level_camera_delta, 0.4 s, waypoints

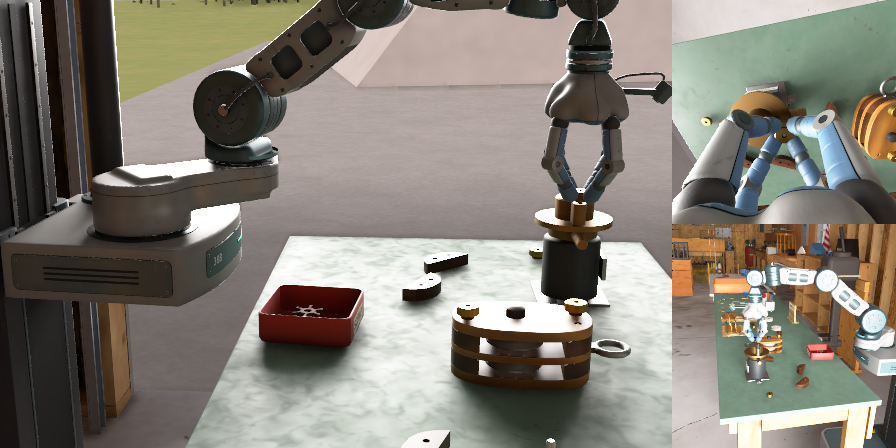R 334 281 1224, 0 100 0, -86 0 -51, 17, tips 0 -18 156, 18 0 157, 0 18 156, -18 0 157. Base. Camera 449, 0 26 97, 100 0 0

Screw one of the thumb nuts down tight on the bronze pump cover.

R500501499500580500485t500525484i459499468m501460468r541499469 B500500500
